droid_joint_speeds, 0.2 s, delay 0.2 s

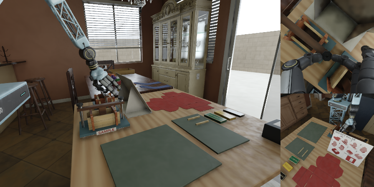R joints -53 33 -14 122 30 6 67, 556 414 181, 32 19 -93, 59 -80 4, 26, tips 0 -27 158, 30 110 168, 0 22 160, -30 110 168. Torso joints 529. Base. Camera 411 -574 439, 37 88 -29, 92 -40 -4

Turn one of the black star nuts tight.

[-0.13, -0.08, -0.16, -0.02, -0.04, 0.13, 0.05, 0.78, 0.000, 0.000, 0.000, 0.000, 0.015, -0.012, 0.000, 0.000, 0.000, 0.000, 0.015, -0.012, 0.000, 0.000, 0.000, 0.00]
